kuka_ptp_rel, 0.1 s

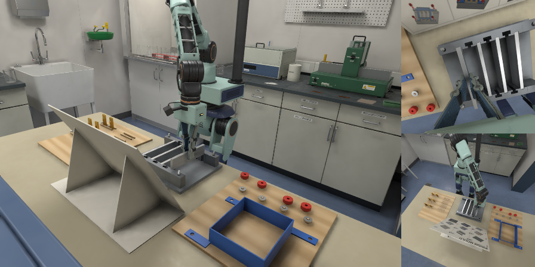R joints -17 47 26 94 -28 45 56, 472 308 85, 2 -1 -100, 0 -100 1, 9. Torso joints 439. Base. Camera 1093 862 521, -71 -58 -40, -64 77 3

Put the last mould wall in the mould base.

PTP_REL {A1 -0.14, A2 0.07, A3 -0.12, A4 0.22, A5 -0.12, A6 -0.35, A7 0.21}
GRIP(0.0)
